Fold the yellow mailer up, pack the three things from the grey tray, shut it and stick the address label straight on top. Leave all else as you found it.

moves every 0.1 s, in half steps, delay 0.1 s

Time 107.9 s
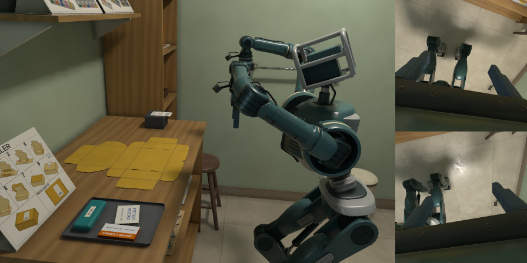C521 R558596667500600500505500600110e631557670 L541613578500600500505500600110e544570503

hold
R500496500 L500496500
R500486500e500486500 L500486500e500486500
R500472500e500470500 L500472500e500470500
R500458500e500458500 L500458500e500458500
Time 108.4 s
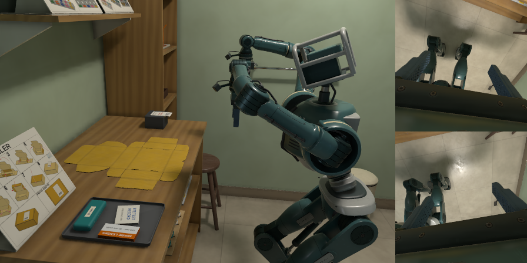C521 R558593667500600500505500600110e631554670 L541610578500600500505500600110e544567503

R500448500e500454498 L500450500e502454500
R500446500e498454498 L500446500e502454502
R500452500e500456498 L500452500e500456500
R500458500e500458500 L500458500e500458500
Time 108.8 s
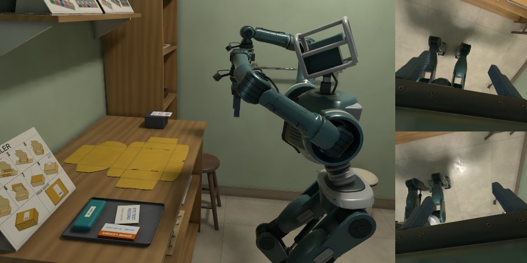C521 R558582667500600500505500600110e631545670 L541600578500600500505500600110e544558503

R500460500e500458500 L500460500e500458500
R500460500e500458500 L500458500e500458500
R500460500e500458500 L500458500e500458500
R500460500e500458500 L500460500e500458500
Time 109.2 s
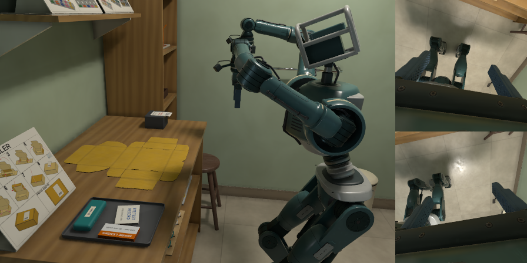C521 R558572667500600500505500600110e631536670 L541590578500600500505500600110e544549503

R500460500e500460502 L500460500e500458500
R500458500e500458502 L500458500e500458500
R500458500e500458500 L500458500e500458500
R500464500e502460500 L500464500e498462498
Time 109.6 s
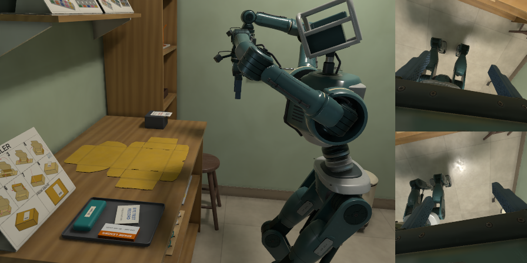C521 R558565667500600500505500600110e631527670 L541582578500600500505500600110e544540503

R500474500e503466503 L500476500e498468498
hold
L500498500
hold
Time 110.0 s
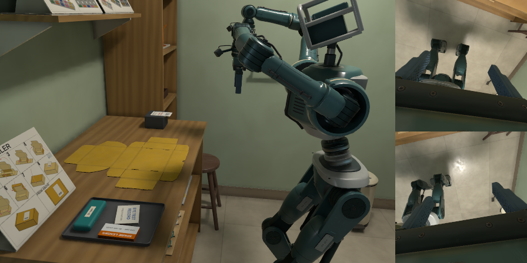C521 R558562667500600500505500600110e631523670 L541579578500600500505500600110e544536503

hold
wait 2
L500500502502500500500
L506502507505498495500
L511504514510494490500e497504497
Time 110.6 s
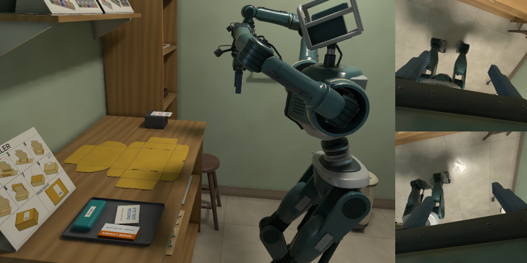C521 R558562667500600500505500600110e631523670 L541579578500600501505499600110e544537503

L517506523515492484500e497504495
L523506530520488479500e494508493
L531504538522484472500e492516490
L535500545527480467500e489520488
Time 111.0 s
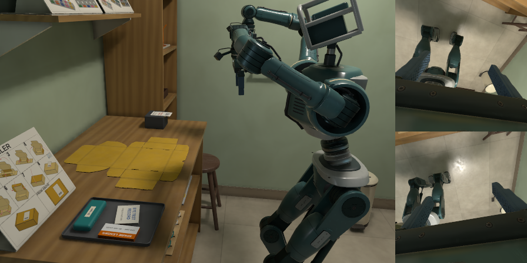C521 R558562667500600500505500600110e631523670 L545580583512598513497487599110e543538501

L537492553532476460500e489522486
L536482558535472455500e488524482
L530472561536466449500e489526478
L523460565536460441500e487530480
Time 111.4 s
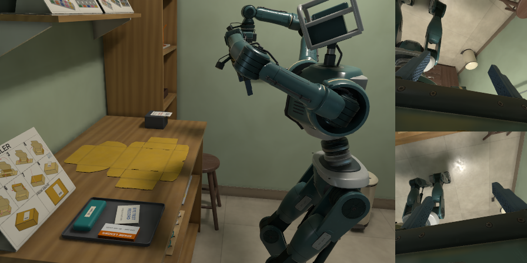C521 R558561667500600500505500600110e631523670 L553577596538582543468468589110e540543498

L511448565536454434500e487532480
L494436563535448429500e488534476
L472430558532444423500e490534474
L446428549531440419500e490538474
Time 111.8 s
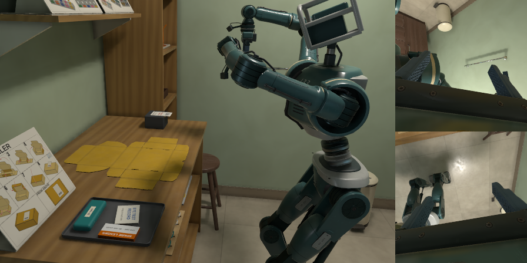C521 R558562667500600500505500600110e631523670 L553566608548550572430473566110e538549494

L419434541528438414500e490542474
L394446528524436408500e490544476
L372464513522434407500e492542475
L354490496517432404500
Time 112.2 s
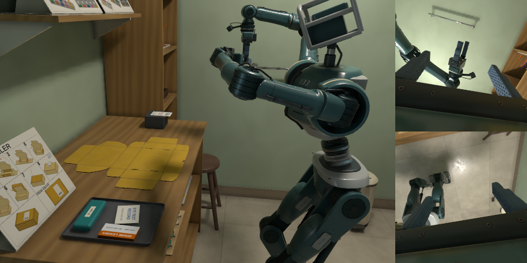C521 R558561667500600500505500600110e631523670 L531553615522504597406527520110e536558489

L346518479515430402500
L344546461511432403500
L348576446507432404500
L362602433504434409500e501538477
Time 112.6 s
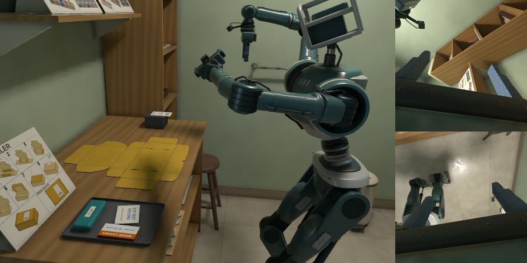C521 R558562667500600500505500600110e631523670 L503559610478496598437577489110e536565483

L382624422502434409500e503542475
L407640414499436414500e504540474
L434646408494440419500e506532480
L458646407491444424500e504532483
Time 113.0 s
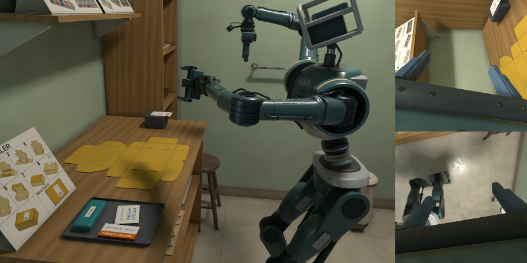C521 R558561667500600500505500600110e631523670 L480586593441522578505597476110e537574478

L481640408490448428500
L501632412490452437500
L514618419487458443500
L524606427487464450500
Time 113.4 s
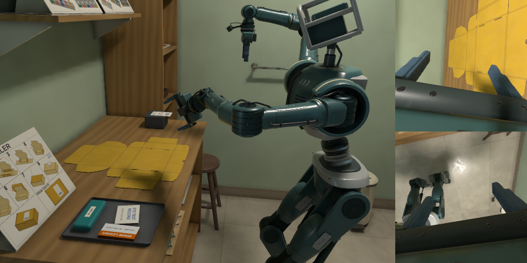C521 R558561667500600500505500600110e631523670 L477614574437557552558579483110e538579474

L528586434486468458500
L530570444488474464500
L527554457489480472500
L522540468493484479500
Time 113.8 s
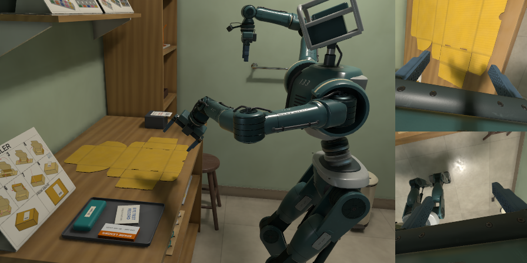C521 R558561667500600500505500600110e631523670 L483631561448578534581557492110e539582472

L516524480495490487500
L508510490496496493500
hold
L500500500
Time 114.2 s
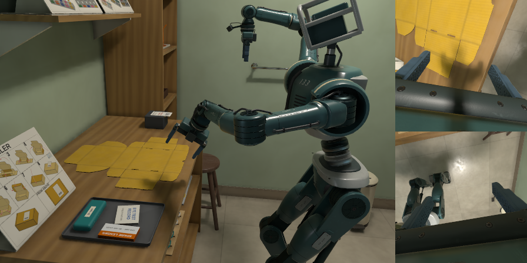C521 R558562667500600500505500600110e631523670 L486636558453584528587550495110e539582472

hold
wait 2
R500504502498502500500
R502510502496504501500
R505516503494508499500e504518518
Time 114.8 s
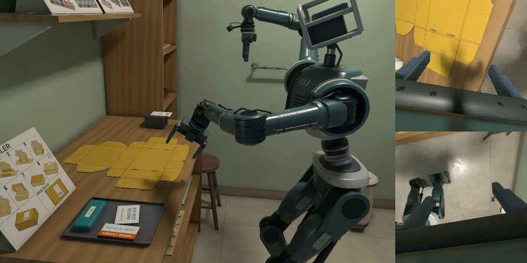C521 R558562668500600498507502600110e632524671 L486636558453584528586550495110e539582472

R505524503490510500500e503528524 Le502508500
R503532503486514501500e505538530
R502538502484516500500e503546532
R503544497483516498500e502552536
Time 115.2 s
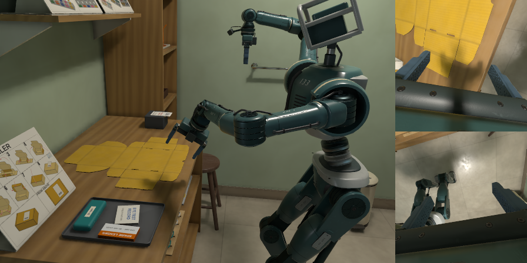C521 R559567668499600491515509598110e633531677 L486636557453584528586550495110e539583472

R501552494481516496500e499562539
R497556486479518497500e495570540
R493562479476516495500e488578540
R489566470476510495500e480584539
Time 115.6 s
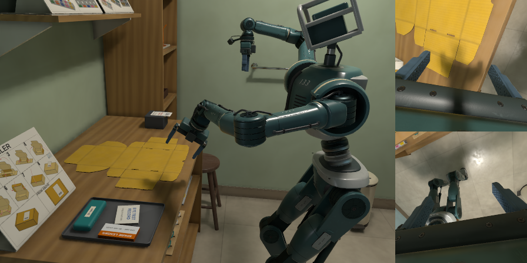C521 R559580666500597474529525593110e632545685 L486636558453584528586550495110e539583472

R483572461478504493500e467588536
R477574452480498494500e458590530
R473580443481488496500e448596524
R470580431484478500500e441594520
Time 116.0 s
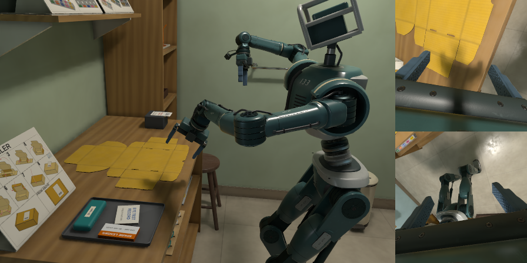C521 R554596657504591459529538588110e624564692 L486636557453584528586550495110e539583472

R467580419486468501500e428592508
R465578407489458507500e414584499
R466574397492450510500e407576488
R471564388495444513500e399562478
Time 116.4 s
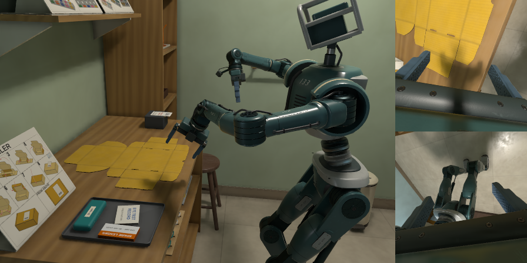C521 R548612638514588454502546589110e606583692 L486636558453584528586550495110e539583472

R477556382500442516500e396552468
R483548379502438518500e395538462
R490540381502438520500e395524452
R497534386505438521500e400512449
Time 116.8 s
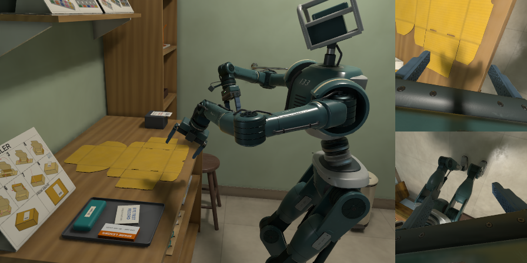C521 R544623613522590463458543580110e584591683 L486636558453584528586550495110e539583472

R504528392507438523500e405502443
R511524403509440523500e413494442
R513522413509442523500e420488438
R516520425511446522500e429482438
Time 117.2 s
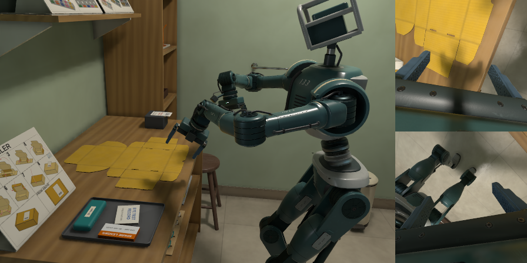C521 R546629592520595478422529555110e565590671 L486636558453584528586550495110e539583472

R516516437511450520500e437474438
R517516447511454520500e448476442
R515514456510458518500e455472447
R514512464510462516500e463472453
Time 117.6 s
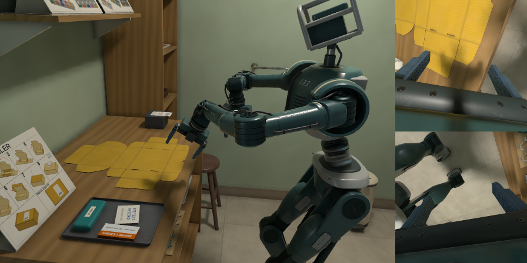C521 R549633580512599491405514527110e553585658 L486636558453584528586550495110e539583472

R512512473509468512500e472480457
R510508481508476510500e478482468
R507508486506482509500e485484477
R504506491503488505500 L500502500
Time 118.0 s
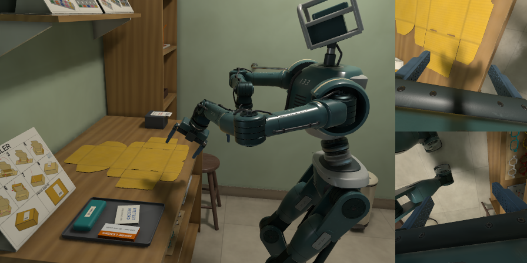C521 R551635576505600498401505510110e548581651 L486636558453584528586550495110e539584472

R501500496502494502500
hold
R500500500500500500500
hold
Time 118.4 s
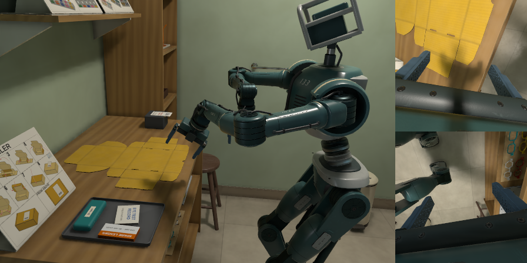C521 R552635575503600500400503506110e548581650 L486636558453584528586550495110e539583472

hold
B502499500
B509496499
B520491497
B533486495
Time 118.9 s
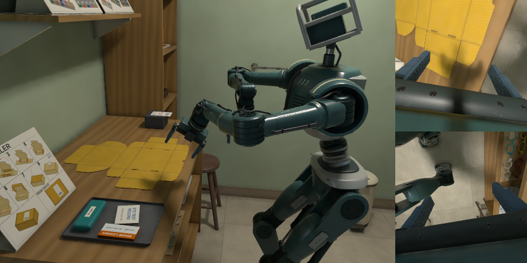C521 R549635577503600500400503506110e545581652 L483636560453584529586550495110e536583474

B543481494
B551477493
B557475492
B560474491
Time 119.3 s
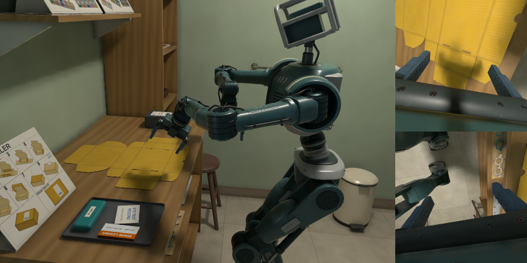C521 R529635589503600500400503508110e527581664 L463636573454584529586550493110e514583486

B560474491
B557475491
B552477492
B545480493
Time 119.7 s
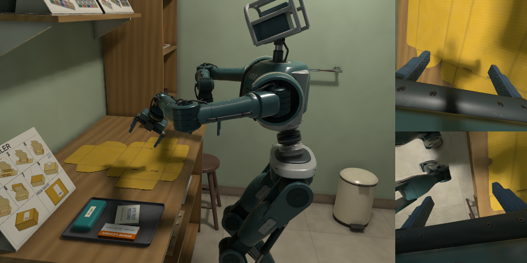C521 R506635603504600500401504511110e506581678 L439636589455584531586550491110e489583501

B534485495
B523490497
B510495499
hold
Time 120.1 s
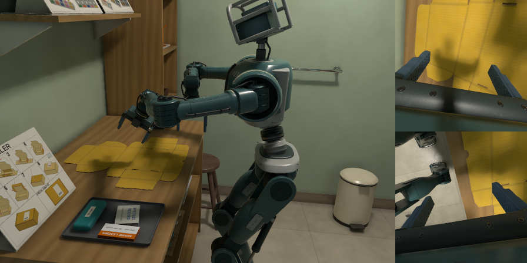C521 R496635610504600499401504512110e497581685 L429636596455584531586550490110e478583508

hold
hold
hold
hold
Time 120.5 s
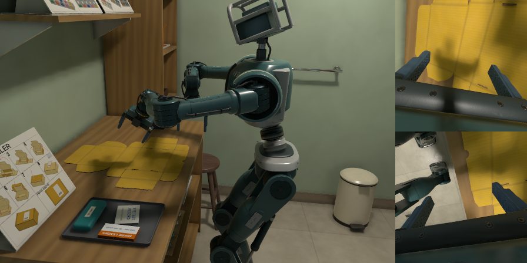C521 R496635610504600500401504512110e497581684 L430636596455584531586550490110e478583507

hold
R500516500500500500460 L504522499498500484480
R500536500500500500460 L508544500496500464500
R500560502500500500460 L512562499495500450500
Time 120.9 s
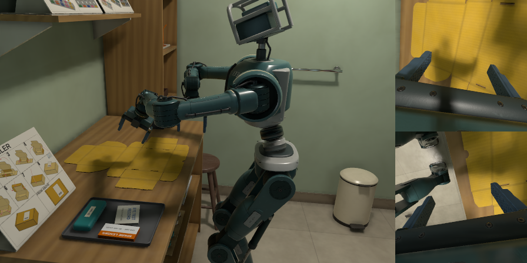C521 R496640610504600500401504512092e497583685 L431642596470591529593535489092e477585510

R500572500500500500460 L514566499494500446500
R502566500500500500460 L512562499495500450500
R502548500498498500460 L510550500495500458500
R500524500498498500460 L508530500496500474500
